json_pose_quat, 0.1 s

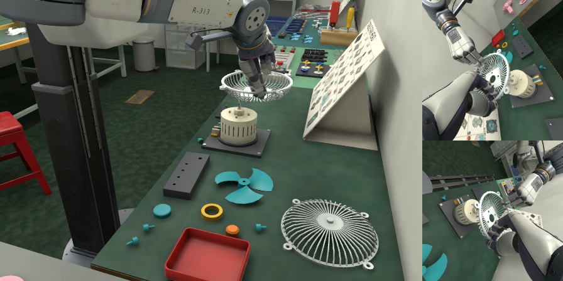R 498 -91 184, 34 9 -94, -30 95 -1, 0, tips 15 40 124, 24 56 125, 7 55 125, -10 42 56, -22 42 51. L 448 66 183, 21 6 -98, -29 96 0, 0, tips 15 -38 124, 24 -53 126, 6 -53 125, -10 -43 56, -22 -42 50. Base. Camera 628 -820 459, -28 83 -48, 95 32 0
{"right": {"position": [0.498, -0.091, 0.184], "rotation": [0.176, -0.151, 0.973, 0.021], "gripper": 0.000, "thumb": [0.015, 0.040, 0.124], "index": [0.024, 0.056, 0.125], "middle": [0.007, 0.055, 0.125], "ring": [-0.010, 0.042, 0.056], "little": [-0.022, 0.042, 0.051]}, "left": {"position": [0.448, 0.066, 0.183], "rotation": [0.107, -0.148, 0.983, 0.015], "gripper": 0.000, "thumb": [0.015, -0.038, 0.124], "index": [0.024, -0.053, 0.126], "middle": [0.006, -0.053, 0.125], "ring": [-0.010, -0.043, 0.056], "little": [-0.022, -0.042, 0.050]}, "base": [0.000, 0.000, 0.000]}

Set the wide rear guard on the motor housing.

{"right": {"position": [0.465, -0.084, 0.177], "rotation": [0.175, -0.149, 0.973, 0.021], "thumb": [0.017, 0.052, 0.119], "index": [0.023, 0.050, 0.123], "middle": [0.006, 0.049, 0.122], "ring": [-0.011, 0.042, 0.056]}, "left": {"position": [0.415, 0.075, 0.176], "rotation": [0.105, -0.147, 0.983, 0.017], "thumb": [0.016, -0.051, 0.119], "index": [0.022, -0.044, 0.122], "middle": [0.006, -0.048, 0.123]}}
